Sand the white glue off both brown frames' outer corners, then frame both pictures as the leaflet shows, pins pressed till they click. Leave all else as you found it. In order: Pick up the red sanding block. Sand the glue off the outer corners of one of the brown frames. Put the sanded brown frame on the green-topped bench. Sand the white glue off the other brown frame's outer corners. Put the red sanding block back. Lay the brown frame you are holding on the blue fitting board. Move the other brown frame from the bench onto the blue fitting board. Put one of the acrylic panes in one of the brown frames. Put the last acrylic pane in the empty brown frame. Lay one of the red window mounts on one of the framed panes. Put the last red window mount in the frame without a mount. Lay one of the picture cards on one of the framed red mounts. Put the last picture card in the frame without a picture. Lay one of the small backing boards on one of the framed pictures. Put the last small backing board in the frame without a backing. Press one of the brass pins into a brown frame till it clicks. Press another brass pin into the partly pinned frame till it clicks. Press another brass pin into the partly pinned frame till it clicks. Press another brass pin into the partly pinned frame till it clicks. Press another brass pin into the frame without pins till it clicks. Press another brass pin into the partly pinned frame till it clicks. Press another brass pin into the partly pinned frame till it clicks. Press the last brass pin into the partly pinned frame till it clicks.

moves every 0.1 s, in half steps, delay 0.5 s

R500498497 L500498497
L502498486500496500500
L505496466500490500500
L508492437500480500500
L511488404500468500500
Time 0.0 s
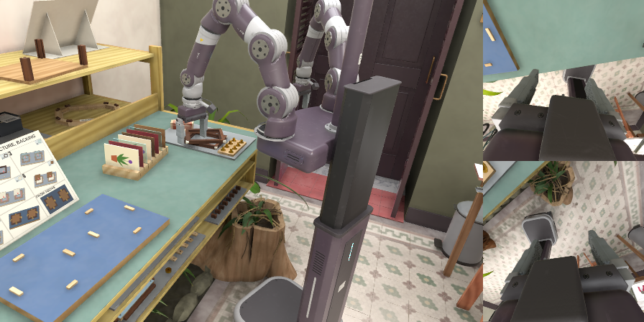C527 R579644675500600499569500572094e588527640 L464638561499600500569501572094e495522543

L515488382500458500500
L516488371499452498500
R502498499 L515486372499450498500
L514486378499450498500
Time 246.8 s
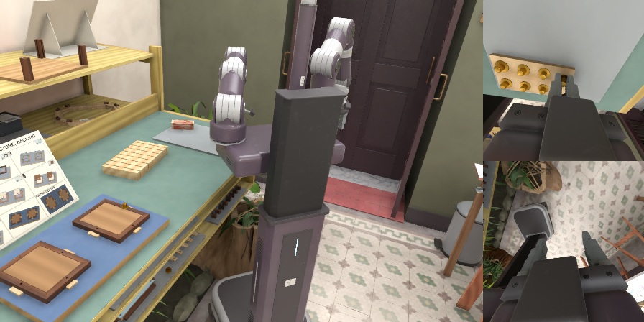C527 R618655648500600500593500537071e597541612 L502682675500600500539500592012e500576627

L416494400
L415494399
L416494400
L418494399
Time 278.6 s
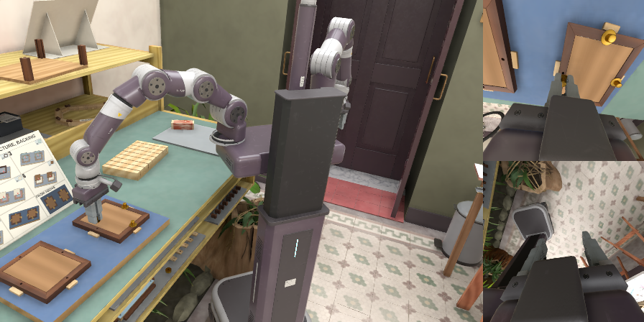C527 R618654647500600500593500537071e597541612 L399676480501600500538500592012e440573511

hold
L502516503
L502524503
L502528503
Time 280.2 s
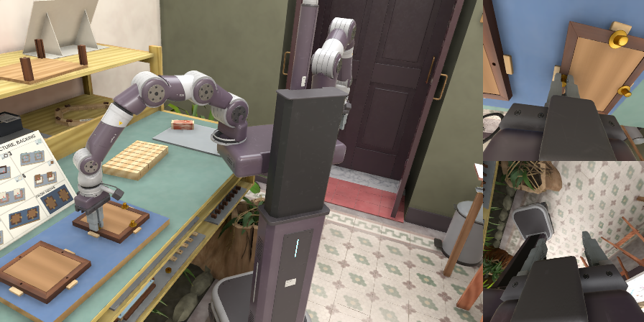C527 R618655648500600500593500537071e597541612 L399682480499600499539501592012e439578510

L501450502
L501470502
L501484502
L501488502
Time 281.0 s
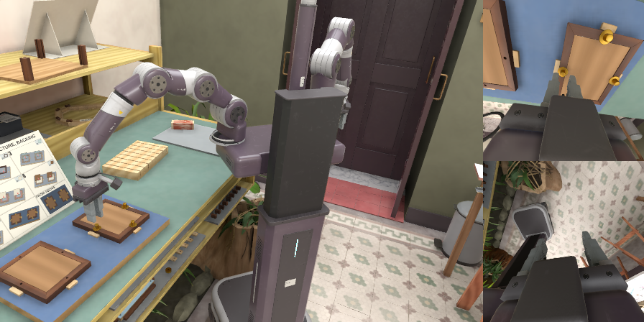C527 R618654647500600500593500537071e597541612 L399672480500600500538500592020e441571512

B500501500
B496509503
B490522508
B484536514
B480544517
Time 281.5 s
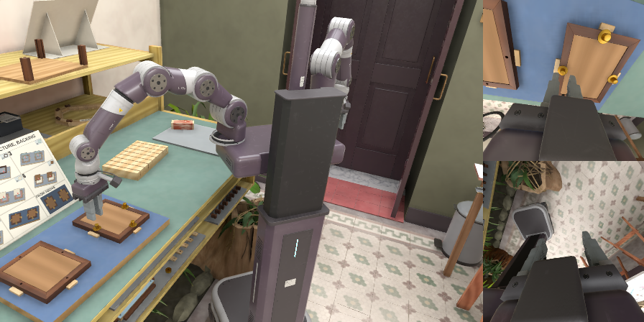C527 R618654647500600500593500537071e597541612 L399671480500600501538499592020e441570512

B479547517
L498502497500500500500 B482540515
B487530511
B494514506
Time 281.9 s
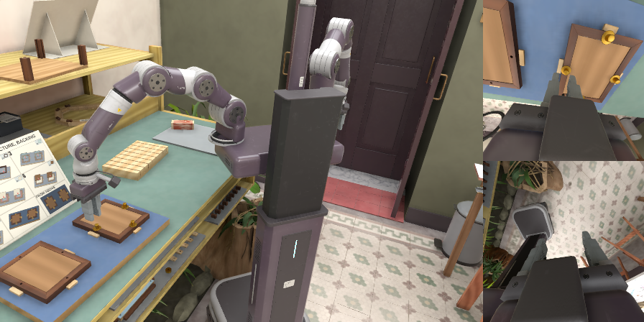C527 R615655646500600500592500538071e593541609 L398670477499600500538500593020e439570508

hold
hold
hold
hold
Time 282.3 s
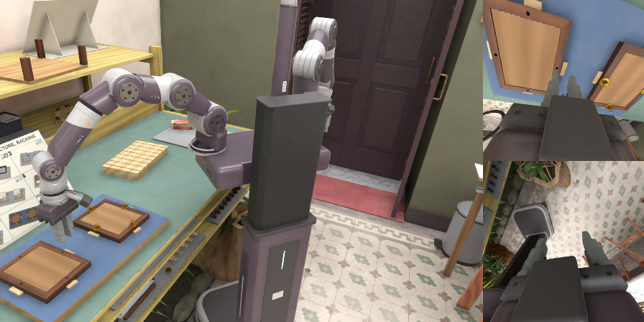C527 R594654632501600501590499543071e576541596 L386672452500600501533499594020e427570487

hold
hold
hold
hold
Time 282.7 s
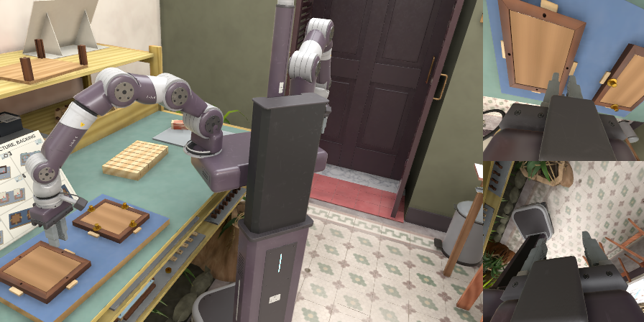C527 R592655631500600500590500544071e574541594 L386670450499600500532500595020e426569484

L507496522
L511500544
L517500577
L524498607
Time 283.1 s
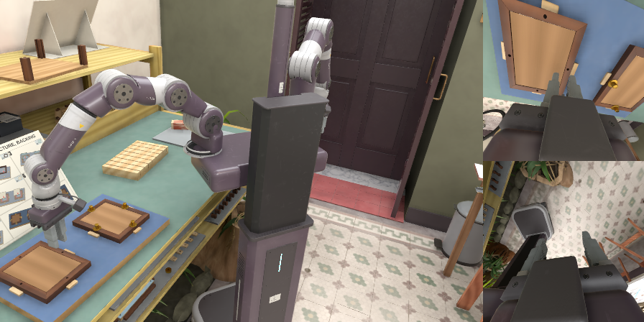C527 R591654630500600501590499544071e573541594 L385672449500600500532500595020e425570483

L527498624500502500500
L531498629
L532498633
L532500633502500499500
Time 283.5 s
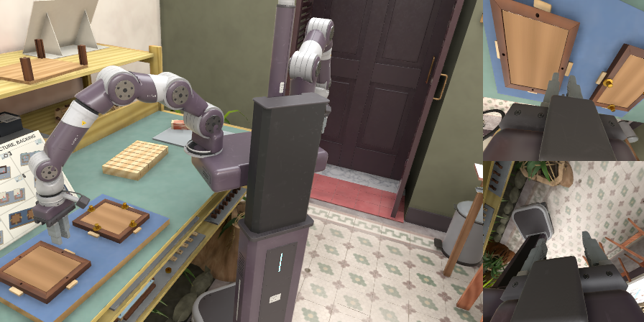C527 R592654630500600501590499544071e573541594 L386671453499600500532500595020e426568486

L531500632
L529500630502502499500
L531500632
L531500632
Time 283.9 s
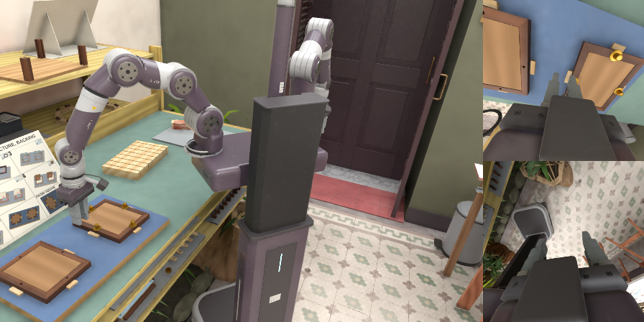C527 R592654631500600501590499544071e573541594 L391672478499600499533501594020e426559499

L529500630
L529502630502502499500
L531502629
L534502629
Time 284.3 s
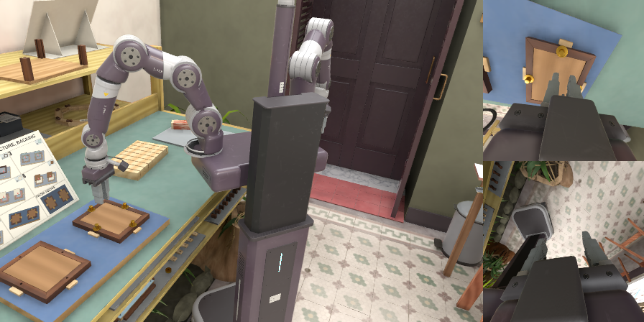C527 R592654631500600501590499544071e573541594 L397672507499600499533501594020e427553515

L541502629
L547502624502502499500
L560500615
L574500607
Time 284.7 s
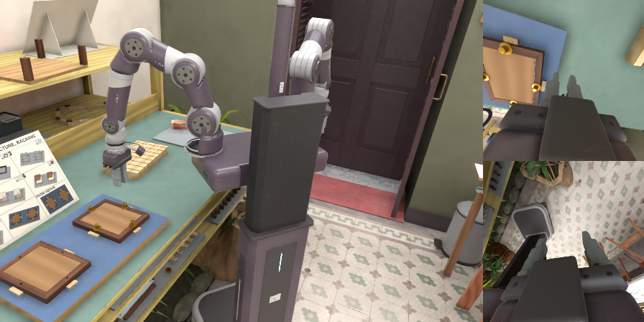C527 R592654631500600500590499544071e573541594 L403672535499600499534501594020e429551533

L587502597
L596502593503502500500
L600502590
L600500590
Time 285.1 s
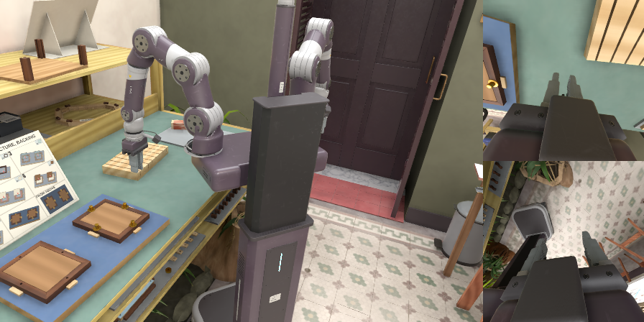C527 R592654631500600500590499544071e573541594 L412673562499600499535502594020e434551552

L600502590
L598502589
L598502589502502496500
L601502589
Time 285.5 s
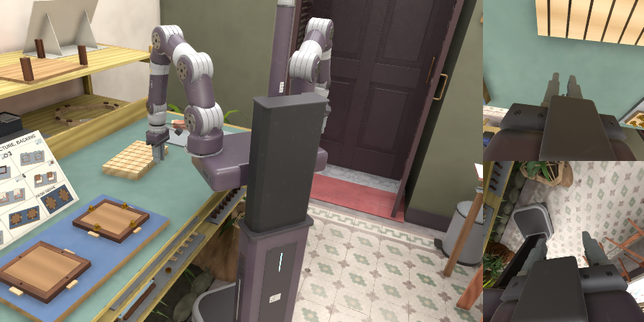C527 R592655631500600500590499544071e573541594 L430674584499600499536502593020e446552567

L598502589
L602502591502502499500
L602502591
L600502590
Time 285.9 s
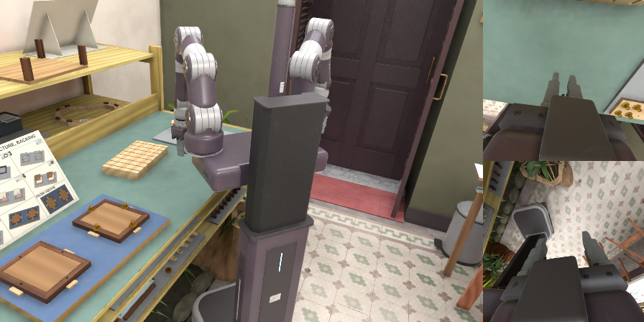C527 R592655631500600500590499544071e573541594 L451674604498600499536501593020e460553579

L600502590
L597504587
L585508574502502499500
L570514560
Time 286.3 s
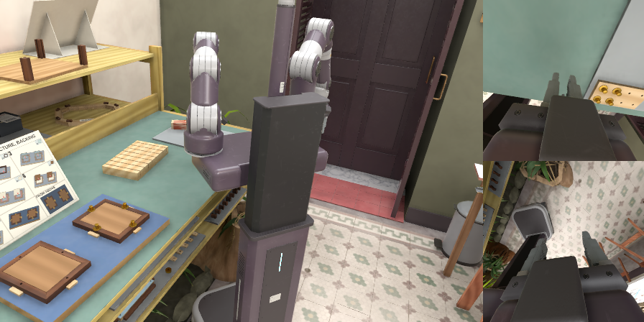C527 R592655631500600500590500544071e573541594 L473675623499600499537501593020e475559588

L543516538
L519514518
L506508508
hold
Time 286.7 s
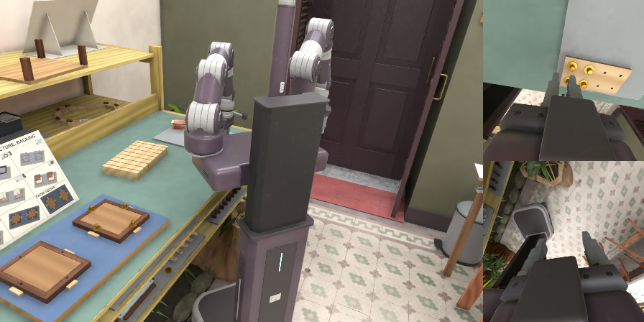C527 R592655631500600500590500544071e573541594 L494676643499600499538501593020e487569596

hold
hold
hold
hold
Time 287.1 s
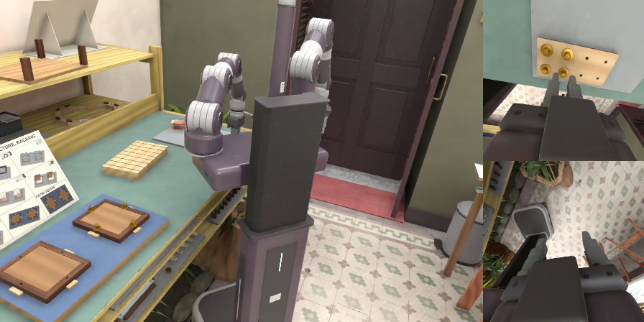C527 R592655631500600500590500544071e573541594 L504679652499600499538501592020e493578600

L498498494
hold
hold
L498498497
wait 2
